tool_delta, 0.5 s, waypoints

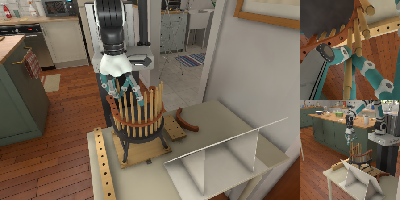R -108 311 480, -1 100 2, -77 0 -64, 3, tips 0 -9 146, 89 -29 145, 5 7 146, -7 9 146, -100 -32 140. Base. Camera 662, 0 58 82, 100 0 0

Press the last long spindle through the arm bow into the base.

R501501540500500500498t499519488i500500500m491487491r511484488l500500500 B500500500
